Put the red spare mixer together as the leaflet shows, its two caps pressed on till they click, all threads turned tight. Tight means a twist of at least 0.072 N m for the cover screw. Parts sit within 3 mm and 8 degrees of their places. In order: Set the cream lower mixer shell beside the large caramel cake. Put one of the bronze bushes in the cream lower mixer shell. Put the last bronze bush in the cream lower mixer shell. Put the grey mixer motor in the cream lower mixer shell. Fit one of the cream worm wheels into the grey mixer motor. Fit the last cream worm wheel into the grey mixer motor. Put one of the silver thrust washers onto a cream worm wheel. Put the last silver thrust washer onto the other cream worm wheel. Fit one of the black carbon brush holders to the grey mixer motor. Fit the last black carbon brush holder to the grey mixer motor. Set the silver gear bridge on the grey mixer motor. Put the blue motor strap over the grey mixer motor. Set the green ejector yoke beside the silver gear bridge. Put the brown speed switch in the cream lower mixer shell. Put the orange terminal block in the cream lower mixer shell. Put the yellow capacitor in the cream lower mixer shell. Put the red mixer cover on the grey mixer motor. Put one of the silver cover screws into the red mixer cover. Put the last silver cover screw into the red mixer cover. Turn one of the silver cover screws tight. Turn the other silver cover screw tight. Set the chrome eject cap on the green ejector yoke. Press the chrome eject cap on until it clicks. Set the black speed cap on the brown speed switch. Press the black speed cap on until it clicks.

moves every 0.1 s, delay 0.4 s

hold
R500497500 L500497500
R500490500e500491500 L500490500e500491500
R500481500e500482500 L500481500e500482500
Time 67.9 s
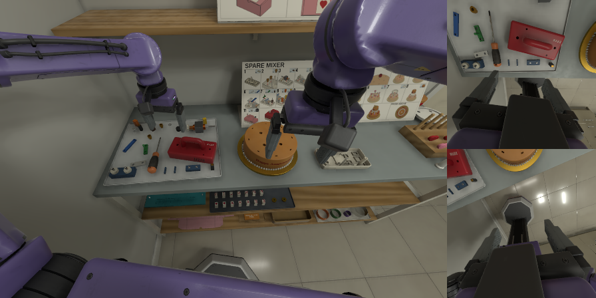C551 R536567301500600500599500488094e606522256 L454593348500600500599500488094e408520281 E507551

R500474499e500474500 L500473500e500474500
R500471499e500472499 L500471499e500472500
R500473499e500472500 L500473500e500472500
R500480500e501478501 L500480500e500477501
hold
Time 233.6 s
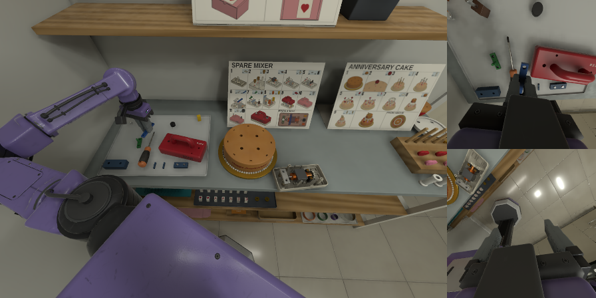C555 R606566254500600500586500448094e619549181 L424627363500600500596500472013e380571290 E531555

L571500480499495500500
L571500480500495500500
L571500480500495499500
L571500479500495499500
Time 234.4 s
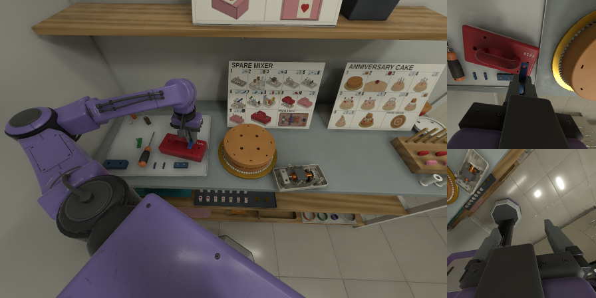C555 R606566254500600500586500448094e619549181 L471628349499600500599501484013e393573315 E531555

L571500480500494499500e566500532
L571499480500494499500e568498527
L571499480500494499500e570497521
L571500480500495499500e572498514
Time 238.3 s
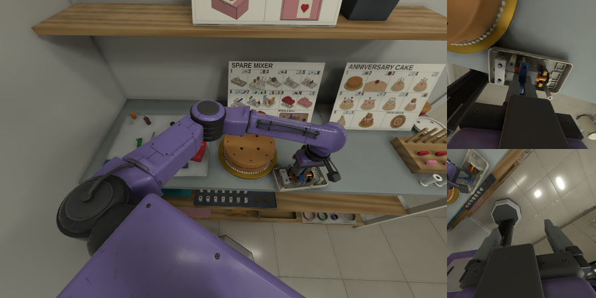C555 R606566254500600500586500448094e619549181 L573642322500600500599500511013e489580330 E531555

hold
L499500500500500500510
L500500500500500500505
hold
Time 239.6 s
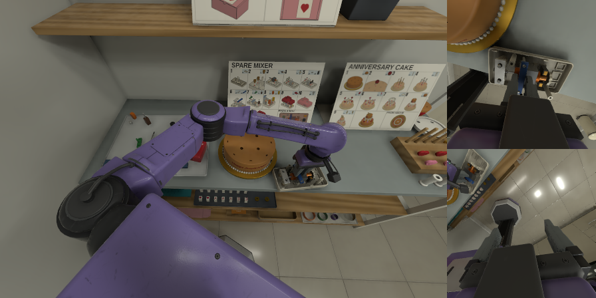C555 R606566254500600500586500448094e619549181 L572641321500600500599500511018e489579330 E531555

L431494519e435495521
L428499519e431499517
L428501518e430500510
L429500518e428501505
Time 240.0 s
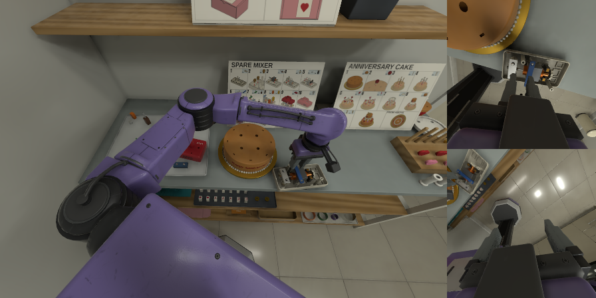C555 R606565254500600500586500448094e619549181 L564629324501600501599499511038e480573335 E531555

L429501518e429502499
L428500518499499501500e429502493
L428501518e429502487
L428501518e430501481
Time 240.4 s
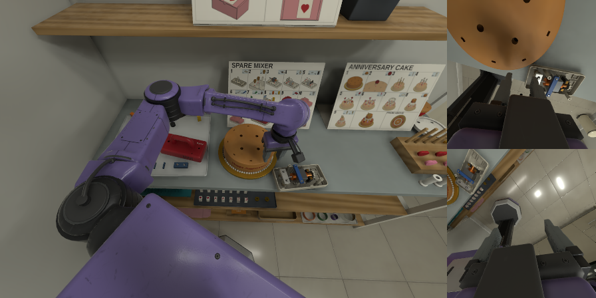C555 R606566254500600500586500449094e619549181 L541628330501600501599499512040e457572341 E531555

L428501518e432501475
L428501518e434500468
L429500518e438500463
L429500518500499501500e442500459
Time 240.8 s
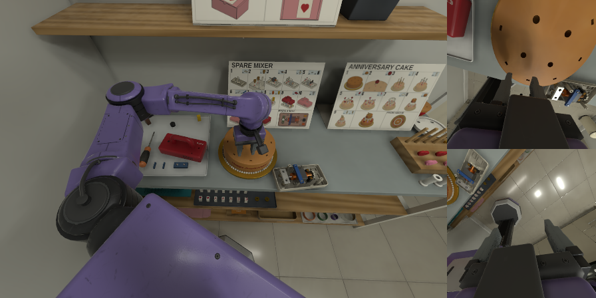C555 R606566254500600500586500448094e619549181 L521628335501600501599499512040e433573340 E531555

L429500519
L428501519
L428501519
L428501518
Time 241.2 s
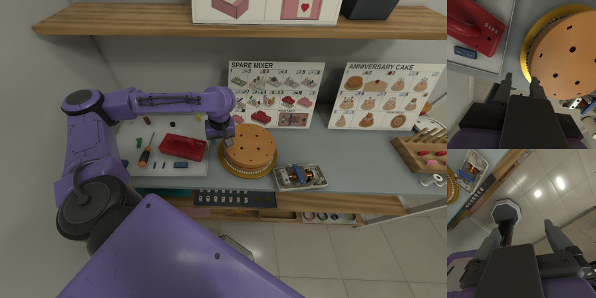C555 R606565254500600500586500448094e619549181 L494628342501600500599499512040e410573330 E531555

L428500518
L428500518
L429500519500499501500e478499459
L429501519e483498463
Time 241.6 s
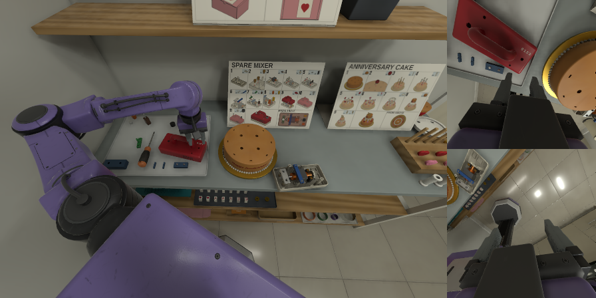C555 R606565254500600500586500448094e619549181 L471628349501600500599499513040e393573315 E531555

L429500519500499501500
L429500518
L429501518
L430505518
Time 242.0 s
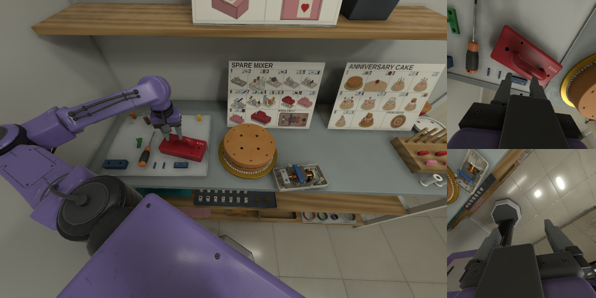C555 R606565254500600500586500448094e619549181 L447628355501600500599499513040e384573299 E531555

L432511518500499501500
L442524515
L454535512
L470538508
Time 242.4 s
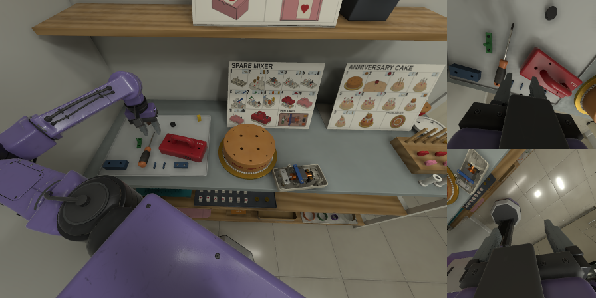C555 R606566254500600500586500449094e619549181 L424628361501600500599499514040e380573289 E531555

L484534505
L494523502
hold
hold
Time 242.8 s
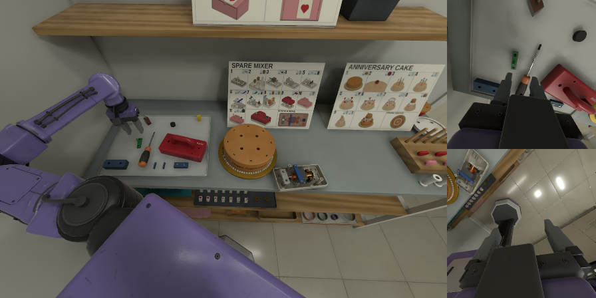C555 R606566254500600500586500449094e620549181 L403635366501600500599499515040e379574286 E531555

hold
hold
L500507500500500500488
L500515500
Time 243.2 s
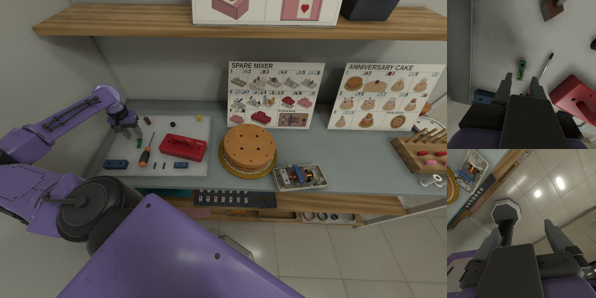C555 R606566254500600500586500448094e619549181 L399644367500600500599500515040e379575287 E531555

L500521500
L499523500
L500523500
L499521500500499500500
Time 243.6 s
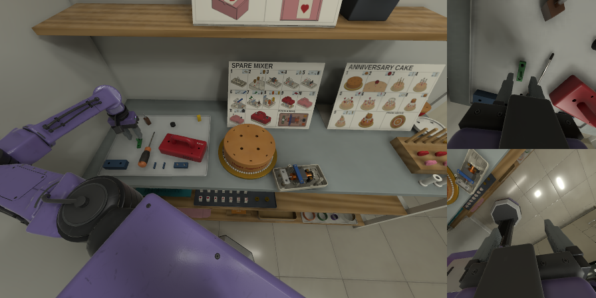C555 R606566254500600500586500448094e619549181 L399644367500600500599500515034e379575287 E531555

L500515499
hold
L500502500
L500500500501500500472
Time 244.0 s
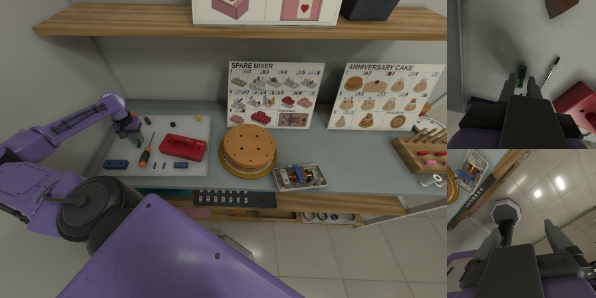C555 R606566254500600500586500449094e619549181 L399651367500600500599500515028e380576288 E531555

hold
hold
hold
hold
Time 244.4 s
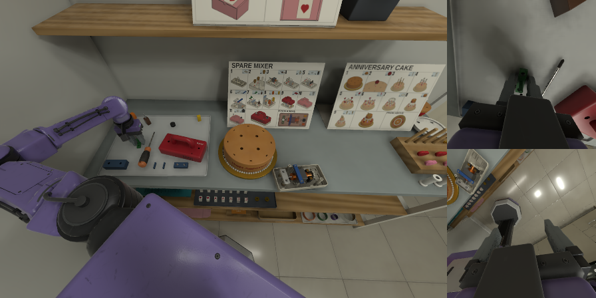C555 R606566254500600500586500448094e619549181 L399655367500600500599500516028e380576289 E531555

hold
L500494500
L500487500
L502473499
L506460498
L516450495
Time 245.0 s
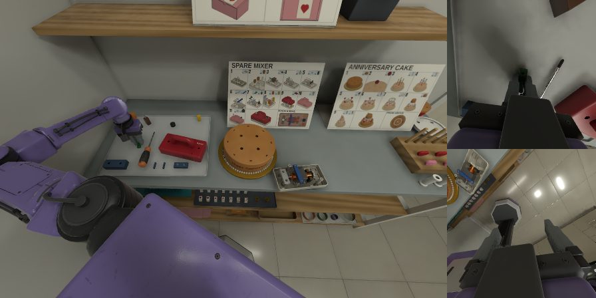C555 R606566254500600500586500448094e619549181 L399655367500600500599500516015e380576289 E531555

L527447492499501500500
L540453488
L551462485
L560475482
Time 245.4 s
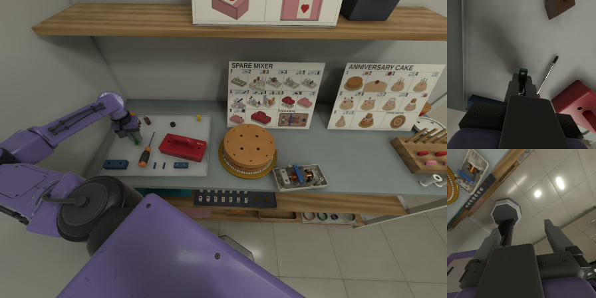C555 R606566254500600500586500448094e620549181 L400648367500600501599500516015e379575287 E531555

L565485481
L568493480
L569497480500501500500
L568499479
